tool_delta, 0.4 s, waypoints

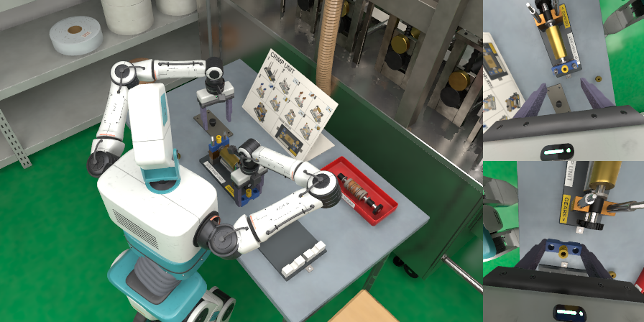R 32 1341 939, 0 100 0, 80 0 60, 84. L -89 1223 1204, 0 100 0, -89 0 -45, 87. Base. Camera 1422, 0 77 64, 100 0 0

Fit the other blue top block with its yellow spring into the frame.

R545522419500500500490 L465489527500499525460 B500500500
